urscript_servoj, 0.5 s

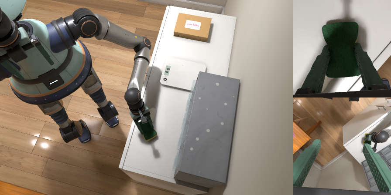R joints 158 -3 -106 54 -22 115 -117, 284 21 1370, 0 0 -100, 0 100 0, 80. L joints 20 44 -33 113 -148 82 40, 462 259 826, 43 0 -90, 0 -100 0, 44. Torso joints 361. Camera 759 144 1972, -35 16 -92, 50 86 -4
servoj([2.7643, -0.0506, -1.8531, 0.9360, -0.3868, 2.0139, -2.0436]) # right
rq_move(0) # right
servoj([0.3438, 0.7728, -0.5741, 1.9807, -2.5822, 1.4319, 0.6936]) # left
rq_move(114) # left
set_torso([0.361])

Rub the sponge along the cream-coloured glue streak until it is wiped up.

servoj([2.7646, -0.0525, -1.8529, 0.9337, -0.3868, 2.0148, -2.0434]) # right
servoj([0.3195, 0.8006, -0.5615, 1.9952, -2.5649, 1.4214, 0.6913]) # left
rq_move(119) # left
